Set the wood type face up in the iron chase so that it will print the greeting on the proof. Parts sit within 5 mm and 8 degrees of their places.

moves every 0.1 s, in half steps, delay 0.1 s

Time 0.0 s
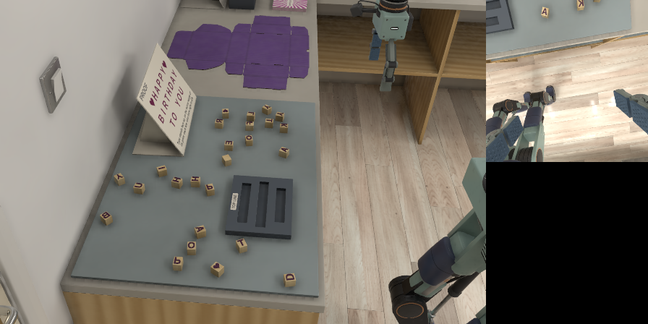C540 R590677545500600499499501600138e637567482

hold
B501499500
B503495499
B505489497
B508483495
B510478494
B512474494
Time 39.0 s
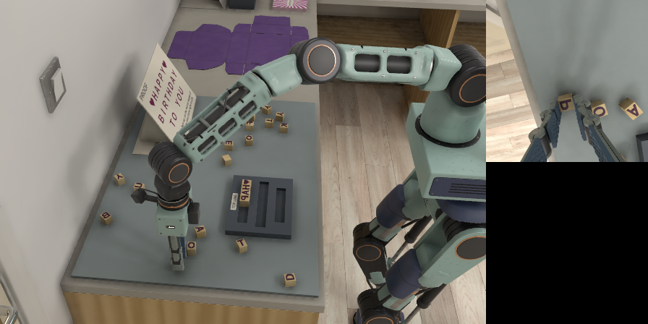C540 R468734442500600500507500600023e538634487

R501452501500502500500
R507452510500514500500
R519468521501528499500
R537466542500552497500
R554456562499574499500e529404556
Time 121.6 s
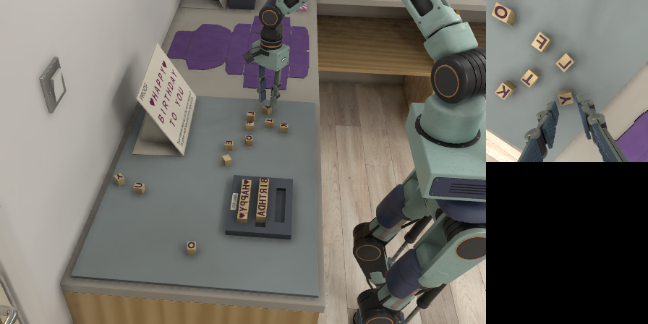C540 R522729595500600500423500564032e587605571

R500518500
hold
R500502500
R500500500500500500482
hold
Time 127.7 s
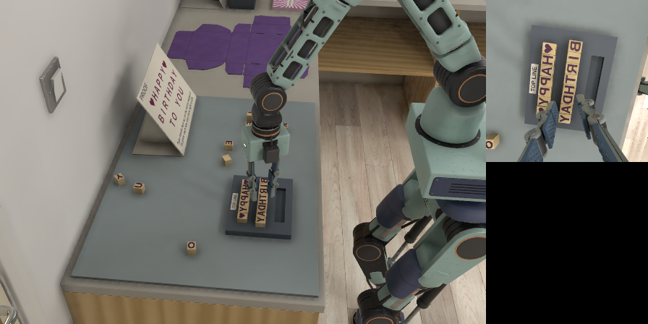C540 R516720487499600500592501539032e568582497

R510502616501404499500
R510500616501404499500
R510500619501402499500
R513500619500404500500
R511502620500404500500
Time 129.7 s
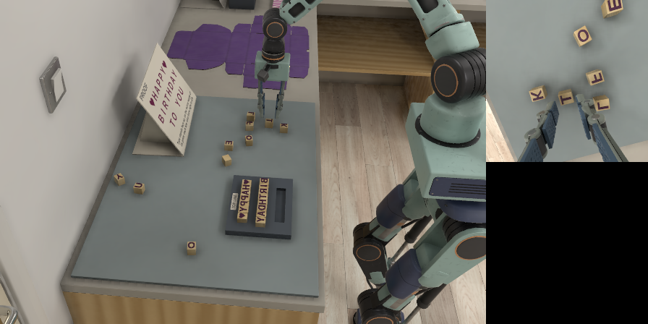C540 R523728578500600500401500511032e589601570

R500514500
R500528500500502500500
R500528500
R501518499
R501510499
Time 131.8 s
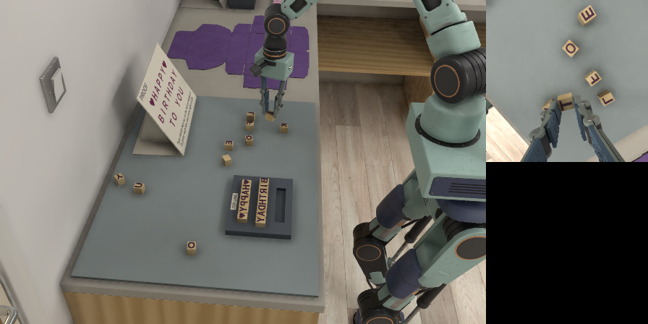C540 R524721569500600500413499550023e588591561

R505492415499594499500e480466438
R505498412499596499500
R505500412499596499500
R505500412499596499500
R506498414500594500500
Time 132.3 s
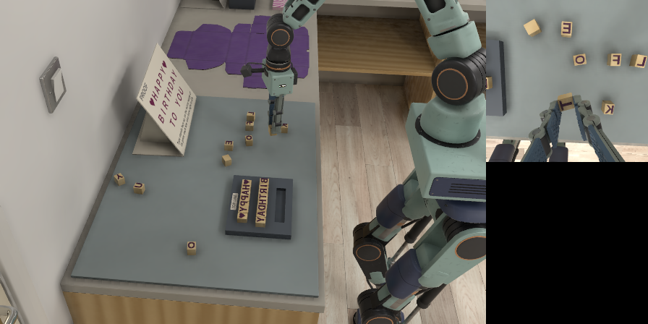C540 R526719546500600500486500599023e582582542

R506500411500596500500
R506500411499598499500
R506502414499596499500
R506508414500594500500
R506516414500594500500
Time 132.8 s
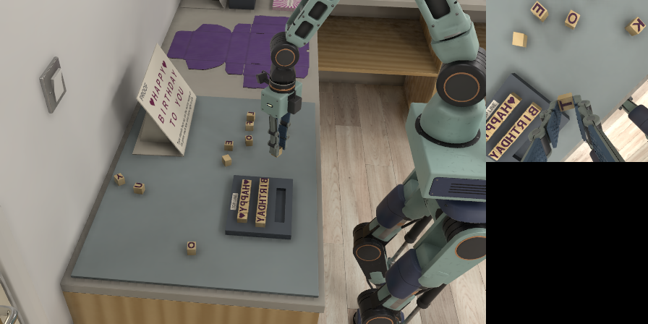C540 R528719522501600500570500572023e577577521

R503522419499592501500
R503526425497586500500e478510445
R504522445499564499500e483510461
R503516469500540500500e490508473
R500510486500520500500e493504487
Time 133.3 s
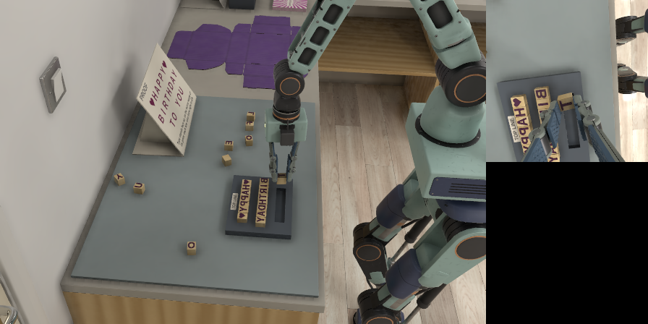C540 R529724501501600499600499500023e572578504

R501508496
R500506500
hold
R500500500
hold
R500502500
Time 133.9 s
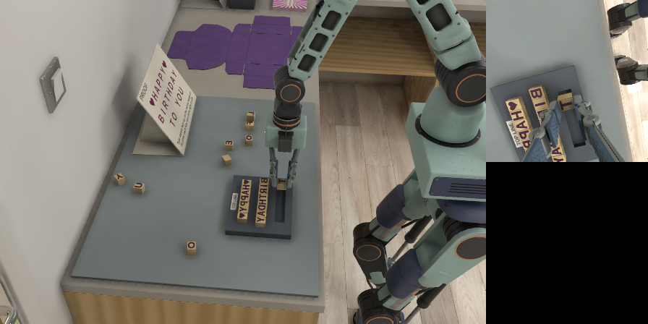C540 R529726499501600499600499492023e571579503

R501510501
R500518503
R500518503
R499516501
R500516503
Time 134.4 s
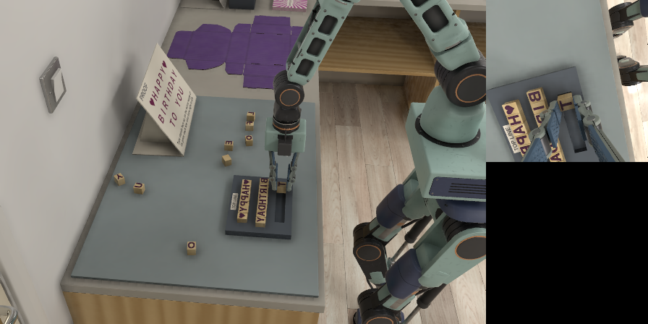C540 R529730500501600499600499492023e568581503

R500514503
R500508503
hold
hold
R501502501501500501510
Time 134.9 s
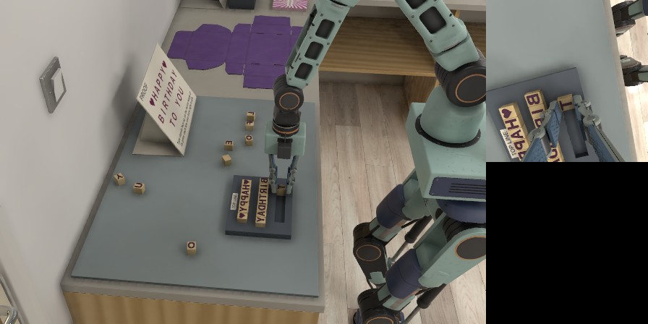C540 R529732500501600499600499492023e566583503

R501502501501500501509
hold
hold
hold
hold
R500480500
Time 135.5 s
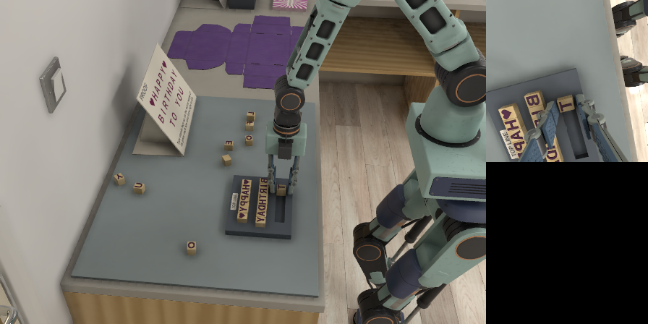C540 R529732500500600499600500492032e566583503

R497460500500498500500
R490460493500490500500
R477472480500476500500
R451474458500454500500
R430472440500434500500
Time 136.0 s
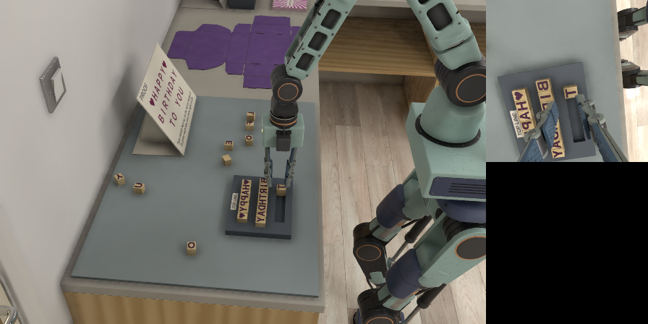C540 R526724497500600499600500506032e571579502

R417482427500424500500
R407494420500420500500
R407502418500420500500
R409502419501420501500e443558492
R407506420500418503500e443566492
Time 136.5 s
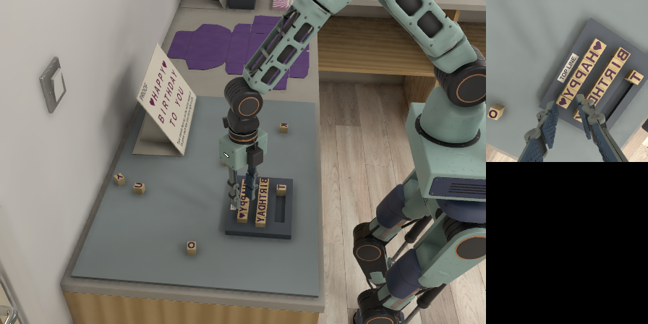C540 R502721476501600500570499571032e561588499

R407514423499420501500
R412526425499422501500
R421536432500428503500
R444532451500446503500
R464520471500468503500
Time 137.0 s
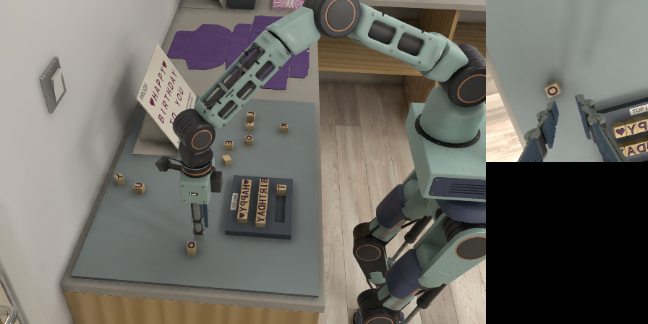C540 R479727456501600501505499600032e545610494

R483508486497486503500
hold
hold
hold
R499514499
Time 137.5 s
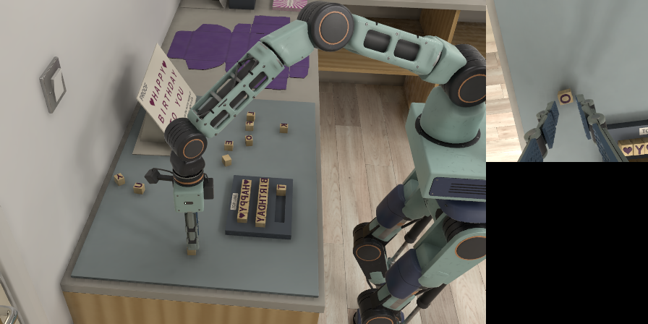C540 R476728453500600500495500600032e543617492

R497528497
R499528499
R500518500
hold
R500504500
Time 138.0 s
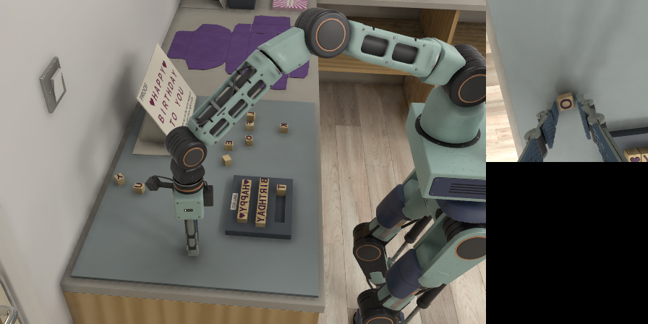C540 R476734453500600500496500600032e541620491

hold
R500500500501500501482
hold
R500498500500500500500
hold
